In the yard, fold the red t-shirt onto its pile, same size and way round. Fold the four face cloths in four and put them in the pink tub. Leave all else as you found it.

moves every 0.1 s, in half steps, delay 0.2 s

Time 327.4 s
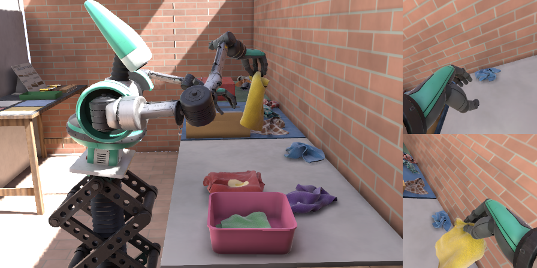C515 R552546632534591526571457556001t515536625i522552626m501552626r488544620l473549609e495556536 L527592700545586477412541477050t515486624i521420625m504420625r488420621l472418610e403550731

hold
R501498497
hold
hold
hold
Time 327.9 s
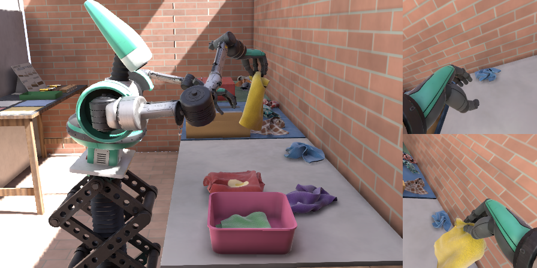C515 R552546632534590526571457556001t515536625i522552626m501552626r488544620l473549609e495556536 L527592700545586477412541477050t515486624i521420625m504420625r488420621l472418610e403550731

hold
hold
hold
hold
hold
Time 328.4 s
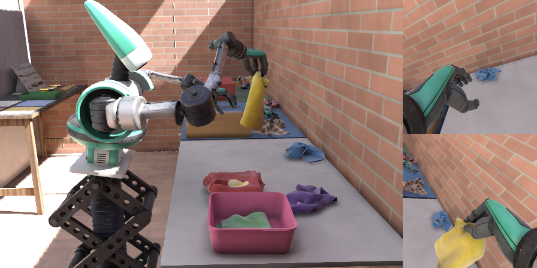C515 R552546632534590526571457556001t515536625i522552626m501552626r488544620l473549609e495556536 L527592700545586477412541477050t515486624i521420625m504420625r488420621l472418610e403550731

hold
hold
hold
hold
hold
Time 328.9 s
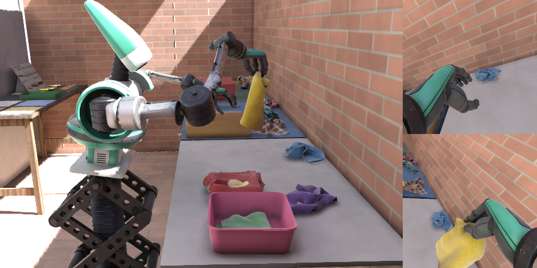C515 R552546632534590526571457556001t515536625i522552626m501552626r488544620l473549609e495556536 L527592700545586477412541477050t515486624i521420625m504420625r488420621l472418610e403550731

hold
hold
hold
hold
hold
